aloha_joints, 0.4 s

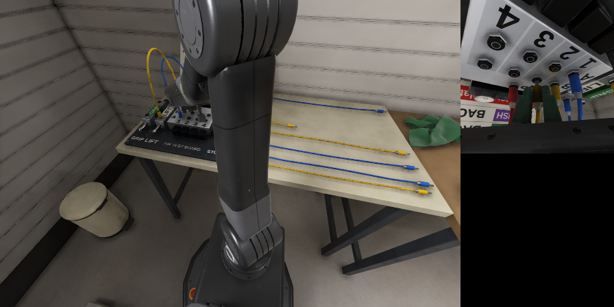R joints -45 20 100 -11 20 14, 493 323 87, 50 41 -76, -64 77 -1, 13. Torso joints 287. Base. Head 13 48. Camera -93 18 507, 65 15 -74, 23 -97 0
[-0.786, 0.340, 1.750, -0.188, 0.357, 0.244, 0.12, 0.287, 0.000, 0.000, 0.000, 0.228, 0.839]

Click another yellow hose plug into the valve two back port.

[-0.785, 0.363, 1.758, -0.188, 0.336, 0.242, 0.00, 0.286, 0.000, 0.000, 0.000, 0.228, 0.839]
